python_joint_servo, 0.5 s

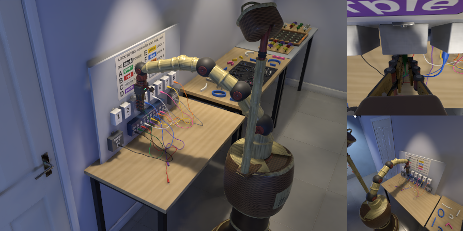R joints -23 38 14 56 0 68 6, 736 296 275, 5 2 -100, 29 -96 -1, 10. Torso joints 240. Base. Camera -832 1452 1453, 62 -57 -54, -67 -74 1
arm.servo_j([-0.395, 0.671, 0.245, 0.984, 0.002, 1.181, 0.100])
arm.gripper.move(0.010)
torso.move(0.240)
base.move(0.000, 0.000, 0.000)

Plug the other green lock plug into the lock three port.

arm.servo_j([-0.393, 0.723, 0.221, 0.926, 0.000, 1.200, 0.097])
arm.gripper.move(0.000)
